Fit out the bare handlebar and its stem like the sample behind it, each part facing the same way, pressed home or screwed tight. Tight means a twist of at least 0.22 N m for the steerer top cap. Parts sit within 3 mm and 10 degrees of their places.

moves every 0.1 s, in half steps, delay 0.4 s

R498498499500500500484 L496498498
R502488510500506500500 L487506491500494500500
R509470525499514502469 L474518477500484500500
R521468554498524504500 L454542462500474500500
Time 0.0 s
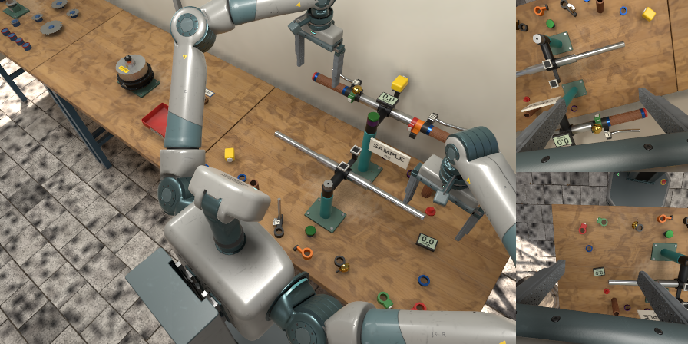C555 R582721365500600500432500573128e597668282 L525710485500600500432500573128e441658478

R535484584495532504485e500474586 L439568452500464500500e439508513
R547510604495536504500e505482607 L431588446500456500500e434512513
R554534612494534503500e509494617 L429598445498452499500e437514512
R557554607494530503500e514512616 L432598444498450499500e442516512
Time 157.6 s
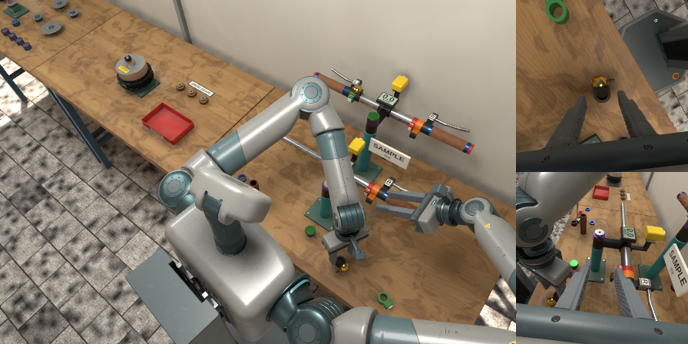C555 R565753397438558553565500576044e607690280 L537806378500600500409500459055e515700451

hold
hold
L496522500
L495546502
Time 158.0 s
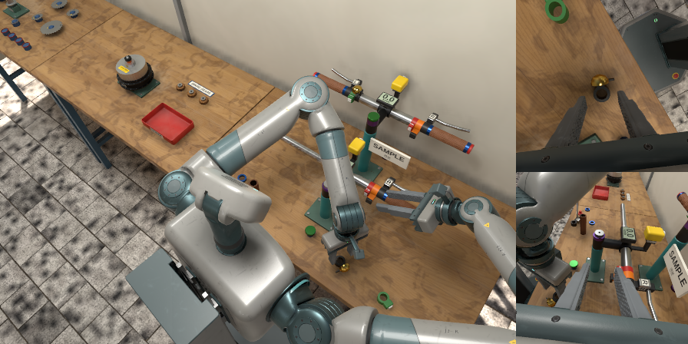C555 R565753398438558553565500576044e607690280 L536806379500600500409500459055e515700451

L496556503
L496552503500498500500
L497540501
L497528501
L497516501
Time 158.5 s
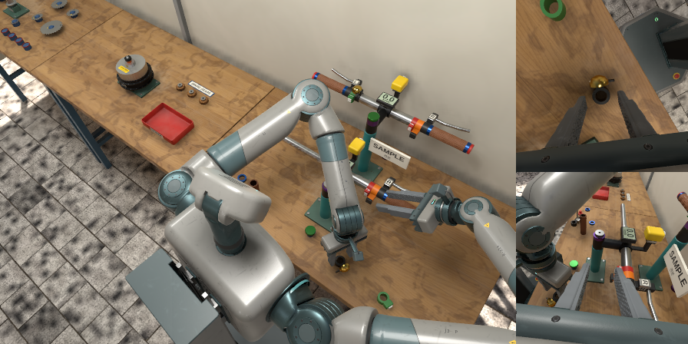C555 R565753398438558553565500576044e607690280 L536812379500600500409500460055e516705451

L497506501
hold
L498498499500500500460
L498498499500500500460
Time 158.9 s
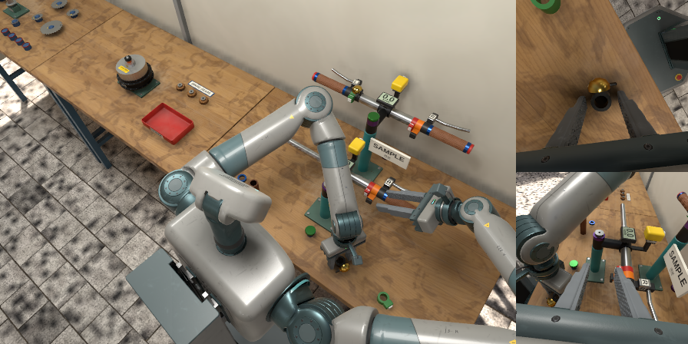C555 R565753398438558553565500576044e607690280 L536818379500600500409500459055e517709451

L498498499500500500460
L496498500500500500490
L496498500500500500490
L497498501500500500490
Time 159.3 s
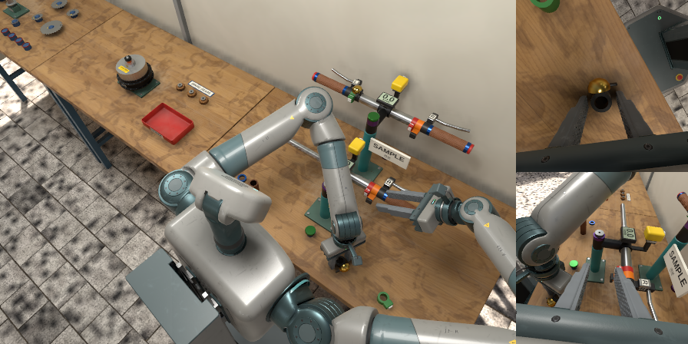C555 R565753398438558553565500576044e607690280 L536818379500600500409500459034e517709450

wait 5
L496478498
L496460500
L496452500498496499500e489462503
L493458501500490500500e490468506
L486470502500478500500e492476503
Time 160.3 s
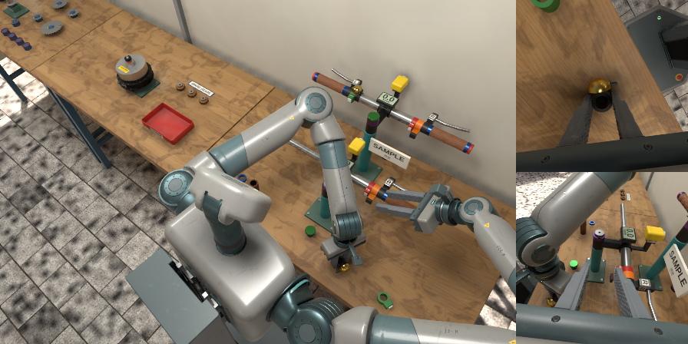C555 R565753398438558553565500576044e607690280 L536818379499600500409500459034e517709450

L478482502500468500500e493486505
L471490503500462500500e493494510
L467494503500458500500e494496508
L464496504500456500500e494498508
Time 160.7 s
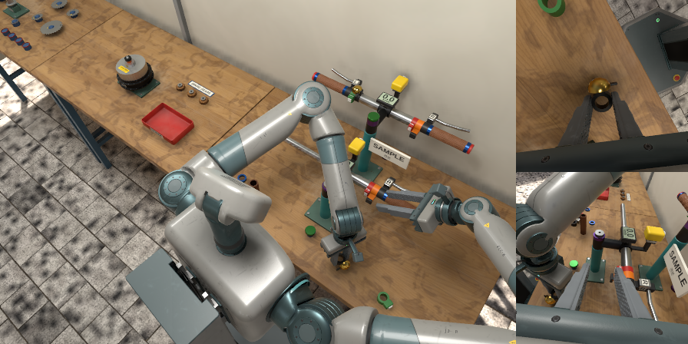C555 R564753398438558553565500576044e607690280 L536811379500600500410500455034e515703451

L464498504500454500500e494502508
L466498505500454500500
L466498505500454500500
L464498504500454500500
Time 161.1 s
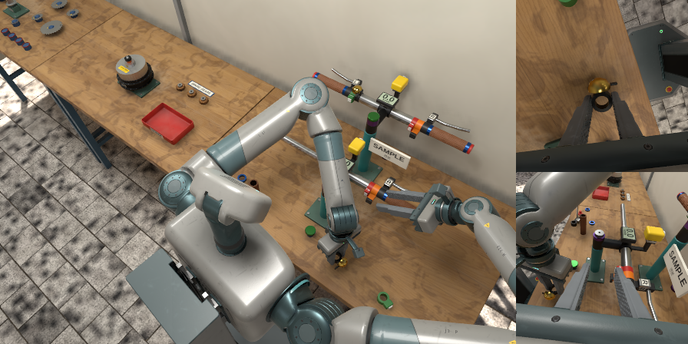C555 R565753398438558553565500576044e607690280 L531809380500600500423500436034e514702452

L465500502500454500500
L467502503500456500500
L469502504499458502500
L471504503499464502500
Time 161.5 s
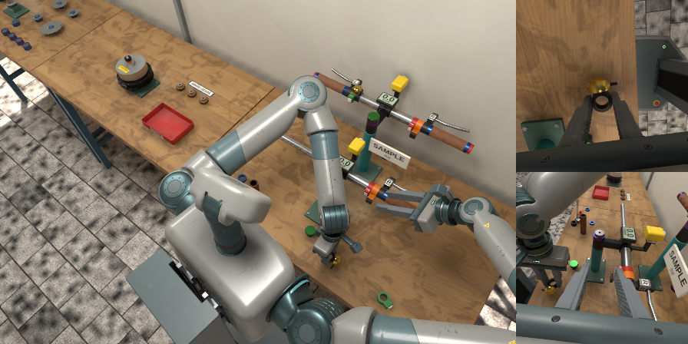C555 R565753398438558553565500576044e607691280 L526809380500600500443500418034e513702454

L477504501500470500500e498506508
L484504501500478500500e500504500
L488504501500484500500
L493502501500490500500
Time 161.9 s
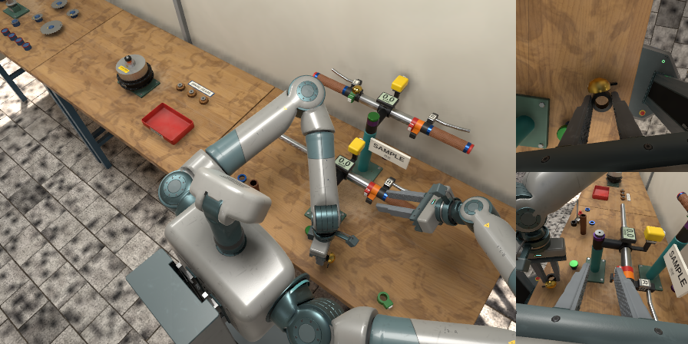C555 R565753398438558553565500576044e607691280 L520809381499600500466500406034e512704456

hold
hold
hold
L498514499
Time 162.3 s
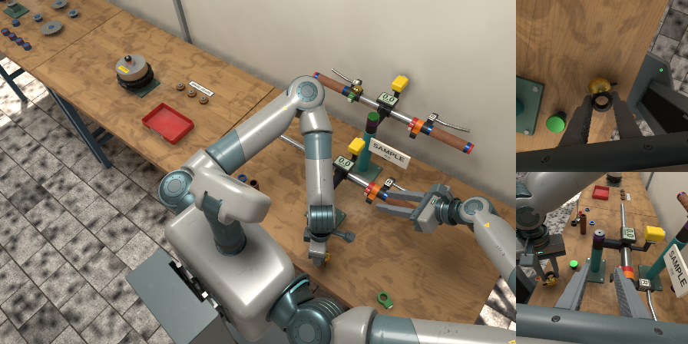C555 R565753398438558553565500576044e607690280 L518810381499600500479499402034e512705456

L498530499
L498536499
L497530501
L497524501
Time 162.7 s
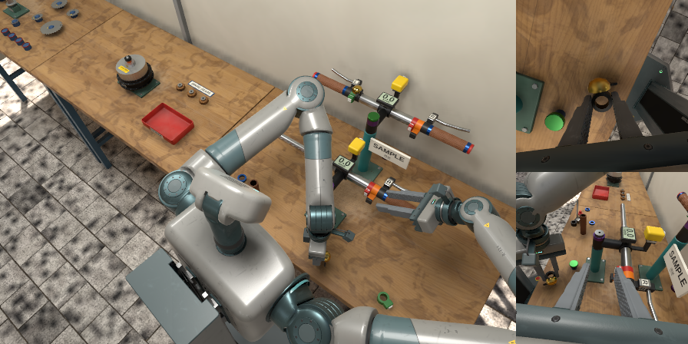C555 R565753398438558553565500576044e607690280 L518811381499600500480499402034e512705456

L497518501
hold
L498504499
hold
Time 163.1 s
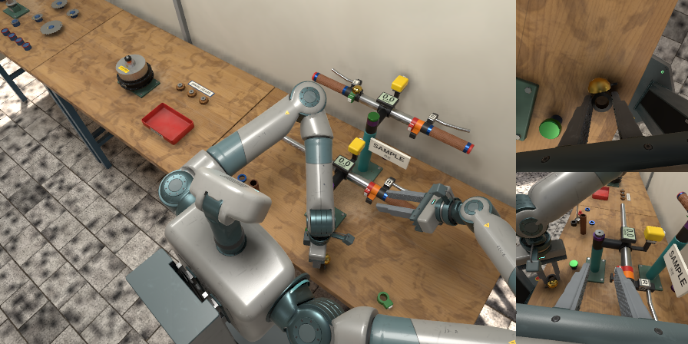C555 R565753398438558553565500576044e607690280 L518817381499600500480499402034e513710456

hold
L497502501500500500521
hold
hold
hold
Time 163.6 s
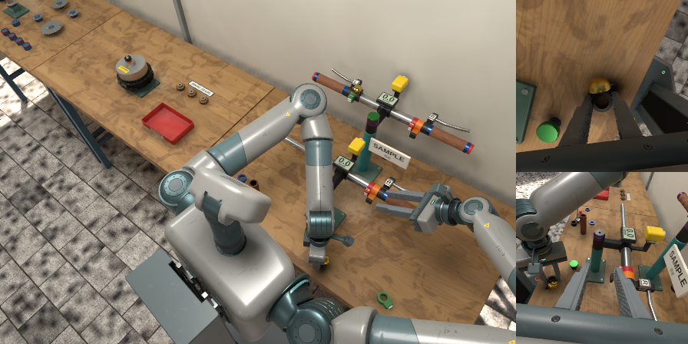C555 R564753398438558553565500576044e607690280 L518818381499600500480500402034e513711456

R506496492 L496486498
R524492476e503532472 L496460498e492464503
R547492457497500496500e502546454 L496438498e487446504
R566498439493500492500e497550444 L496428498499500502500e484438505
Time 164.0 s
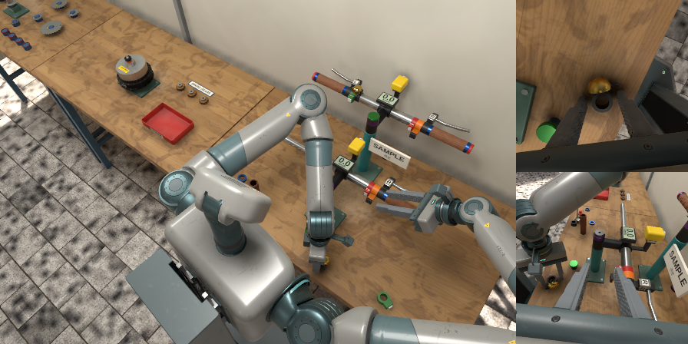C555 R565753398438558553565500576044e607690280 L518818381499600500480500402055e513712456

R573504434489500487500e494538452 L497438501502498510500
R568506439487500486500 L499458502505498521500
R555508450489500487500 L502476501506498532500
R542504463492500489500 L504486500508498540500
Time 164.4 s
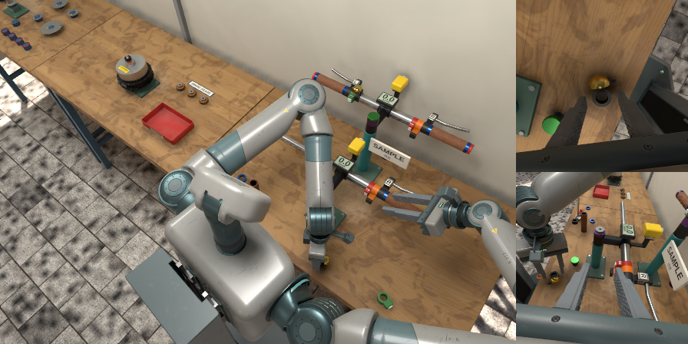C555 R572753392439559552565500576044e606696273 L518810381499600500480500402055e512704456

R525502475493500492500 L505490498508498545500
R511500488 L506492497509498548500
L505494496508500545500
L502498496506500539500
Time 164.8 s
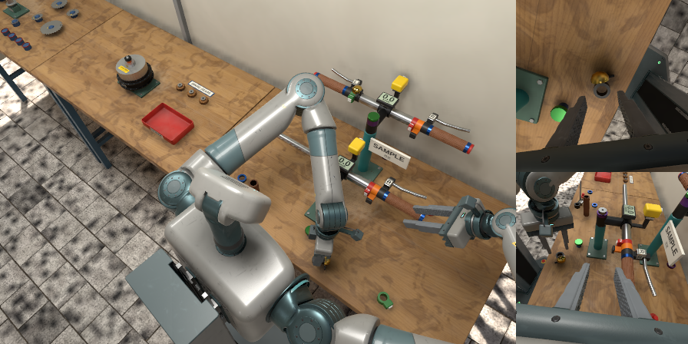C555 R582754383443567549565500576044e605699267 L519804381483599503482500402055e513701454

L499500497507500531500
L497502501506500523500
L496502500504500513500
hold
